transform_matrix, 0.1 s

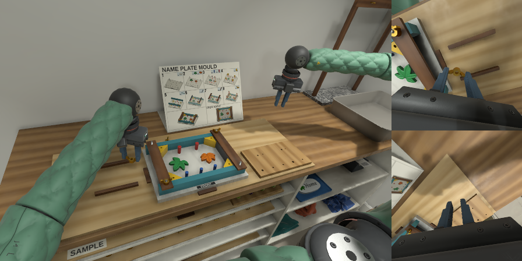R 683 -125 181, 0 0 -100, -47 -88 0, 19. L 596 540 104, 0 0 -100, 51 86 0, 38. Camera 26 570 647, 73 -33 -60, -35 -93 9
right matrix: 0.882 -0.471 0.001 0.683 -0.471 -0.882 0.002 -0.125 0.000 -0.002 -1.000 0.181; gripper: 0.019
left matrix: -0.860 0.511 0.001 0.596 0.511 0.860 0.003 0.540 0.001 0.003 -1.000 0.104; gripper: 0.038

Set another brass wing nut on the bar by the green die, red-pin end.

right matrix: 0.882 -0.471 0.000 0.683 -0.471 -0.882 0.002 -0.125 -0.001 -0.002 -1.000 0.181
left matrix: -0.991 0.135 -0.002 0.629 0.135 0.991 0.003 0.505 0.002 0.002 -1.000 0.118; gripper: 0.000
